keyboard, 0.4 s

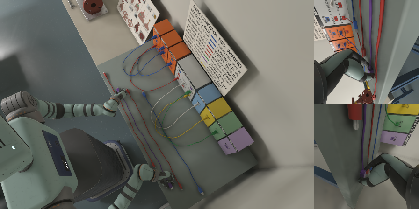R 77 1226 -52, 38 64 -67, 87 0 50, 14, tips 13 21 104, 13 58 106, 5 36 62. L -236 1227 503, -37 65 67, -87 0 -49, 15, tips 13 -20 105, 13 -59 105, 5 -36 62. Base. Camera 2058, 1 95 32, 100 -1 0

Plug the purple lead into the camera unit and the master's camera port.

R> f1 x12 thumb 0 5 0 index 1 -8 0 L> x15 thumb 0 -6 0 index 0 6 0
